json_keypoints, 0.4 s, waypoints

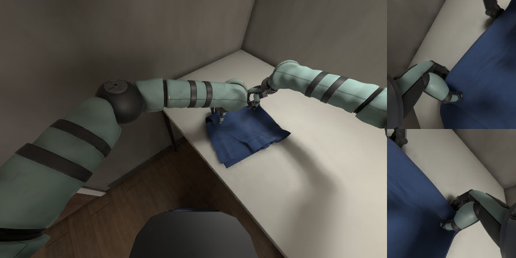R 634 -271 776, -21 -9 -97, 89 40 -23, 26, tips 13 18 105, 18 57 105, 3 56 106. L 558 -108 776, -18 -5 -98, -93 -30 19, 30, tips 13 -17 104, 18 -61 105, 3 -59 105. Base. Head 0 42. Camera 215 -2 1230, 53 0 -85, 0 -100 0
{"right": {"points": [658.4, -259.5, 893.0, 613.2, -279.7, 781.3, 654.0, -261.6, 770.9], "thumb": [12.5, 18.1, 104.7], "index": [17.7, 56.8, 105.4], "middle": [3.5, 56.2, 105.8]}, "left": {"points": [580.1, -101.1, 894.1, 534.7, -115.3, 781.1, 581.8, -100.0, 771.5], "thumb": [12.6, -17.0, 104.3], "index": [17.7, -60.6, 105.4], "middle": [3.4, -59.5, 105.2]}, "base": [0.0, 0.0, 0.000], "head": [-0.001, 0.732]}

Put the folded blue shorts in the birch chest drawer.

{"right": {"points": [665.6, -255.7, 887.3, 617.9, -276.8, 778.6, 638.2, -267.7, 770.5], "thumb": [12.5, 26.6, 104.9], "index": [17.7, 48.4, 105.5], "middle": [3.5, 48.0, 105.7]}, "left": {"points": [583.0, -100.3, 891.5, 534.9, -115.3, 780.9, 569.9, -103.9, 770.7], "thumb": [12.7, -21.9, 104.3], "index": [17.7, -52.3, 105.5], "middle": [3.4, -51.8, 105.3]}, "base": [-0.1, -0.1, 0.000]}
